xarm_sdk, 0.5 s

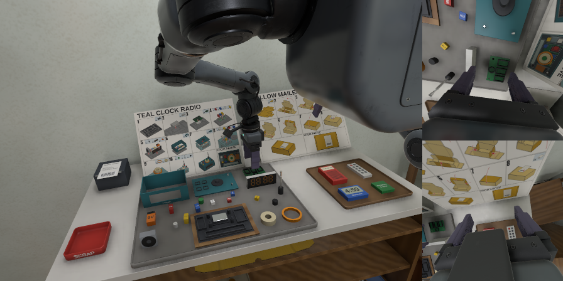R 538 -260 214, 42 0 -91, 0 -100 0, 94. L 489 71 90, 0 0 -100, 100 -1 0, 72. Base. Camera -278 320 557, 90 -12 -42, -18 -98 -10
right.set_servo_cartesian([537.6, -260.1, 214.1, -179.9, -25.0, -0.1])
right.set_gripper_position(850)
left.set_servo_cartesian([489.4, 70.7, 89.8, -179.8, 0.2, 89.6])
left.set_gripper_position(654)
base.move(0.0, 0.0, 0.0)

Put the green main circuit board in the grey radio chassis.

right.set_servo_cartesian([537.1, -260.0, 214.2, -179.8, -25.0, -0.1])
left.set_servo_cartesian([505.7, 56.8, 53.0, -180.1, 0.2, 89.6])
base.move(-0.2, 0.2, 0.0)
